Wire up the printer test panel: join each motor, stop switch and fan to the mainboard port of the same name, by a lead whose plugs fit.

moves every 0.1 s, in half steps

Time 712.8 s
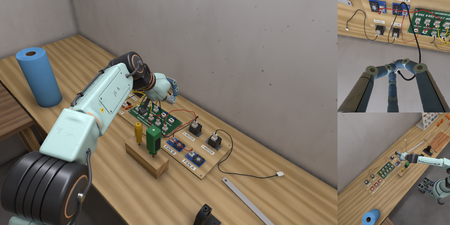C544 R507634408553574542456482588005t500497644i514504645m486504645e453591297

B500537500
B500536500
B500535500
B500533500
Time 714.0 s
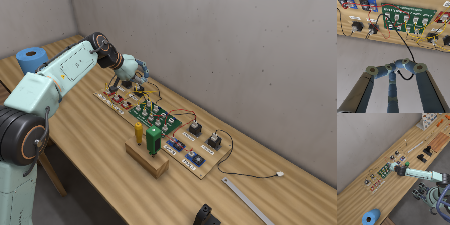C544 R480634435553574542456482588005t500497644i514504645m486504645e425591324

B500514500
B500511500
B500508500
B500505500
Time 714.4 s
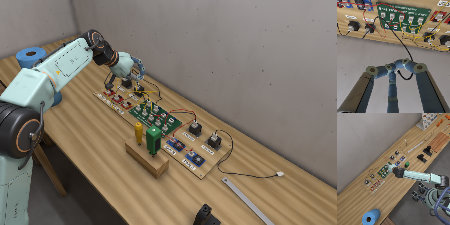C544 R476634438553574542456482588005t500497644i514504645m486504645e421591328

hold
B506503500
B517508500
B530515500
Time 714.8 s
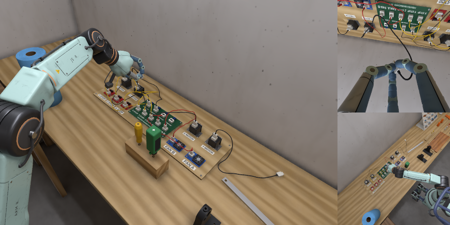C544 R477633440553573542456481588005t500497644i514504645m486504645e422591331

B541522500
B549525500
B551526500
B549525501
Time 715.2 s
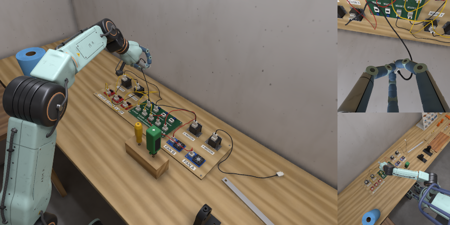C544 R484634463553574542456482588005t500497644i514504645m486504645e429591352

B543522501
B534517500
B521511500
hold
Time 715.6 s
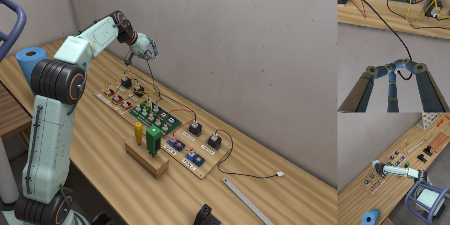C544 R489634480553574542456482588005t500497644i514504645m486504645e434591369

hold
hold
hold
hold
